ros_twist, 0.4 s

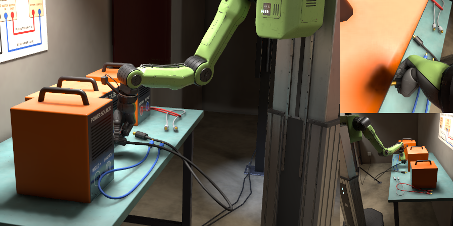R 559 -286 65, 57 14 -81, -68 -47 -56, 13, tips -4 34 120, 23 58 124, 7 66 126, -10 43 55. Base. Camera 1432 1017 588, -63 -73 -27, -76 65 1

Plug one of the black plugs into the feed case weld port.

twist: {linear: {x: 0.002, y: -0.007, z: -0.001}, angular: {x: -0.01, y: 0.01, z: 0.00}}
gripper: {position: 0.000}
thumb: {thumb_x: -0.003, thumb_y: 0.000, thumb_z: 0.000}
index: {index_x: 0.000, index_y: 0.000, index_z: 0.000}
middle: {middle_x: -0.001, middle_y: 0.005, middle_z: 0.001}
ring: {ring_x: 0.000, ring_y: 0.000, ring_z: 0.000}
cmd_vel: {linear: {x: 0.000, y: 0.000}, angular: {z: 0.000}}
